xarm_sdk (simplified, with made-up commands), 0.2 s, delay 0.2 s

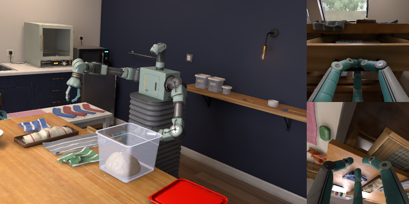R 691 -184 1017, 29 3 -96, 4 100 4, 26, tips 0 -21 147, 18 10 147, -18 11 147. L 574 148 801, 100 0 -3, 2 -87 50, 0, tips 0 6 142, 2 -4 142, -5 -4 143. Base. Camera 1769 1615 1579, -70 -67 -25, -70 71 9
right.set_servo_cartesian([691.1, -184.4, 1016.8, 177.5, 17.0, 176.8])
right.set_gripper_position(154)
right.move_thumb(0.0, -21.1, 146.9)
right.move_index(18.0, 10.4, 146.6)
right.move_middle(-18.0, 10.6, 146.9)
left.set_servo_cartesian([574.0, 147.7, 800.8, 93.9, -60.0, 86.7])
left.set_gripper_position(0)
left.move_thumb(0.0, 5.6, 142.1)
left.move_index(2.1, -3.7, 141.7)
left.move_middle(-4.9, -3.8, 142.7)
base.move(0.0, 0.0, 0.0)

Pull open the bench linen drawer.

right.set_servo_cartesian([690.1, -184.3, 1017.7, 177.5, 17.0, 176.8])
right.move_thumb(0.0, -20.6, 146.7)
right.move_index(17.3, 9.9, 146.6)
right.move_middle(-18.1, 10.4, 146.6)
left.set_servo_cartesian([541.6, 147.2, 801.3, 94.1, -60.0, 86.5])
left.set_gripper_position(200)
left.move_thumb(0.0, -17.1, 125.5)
left.move_index(-25.5, 14.6, 112.9)
left.move_middle(24.3, 14.2, 112.0)
base.move(-0.1, 0.0, 0.0)
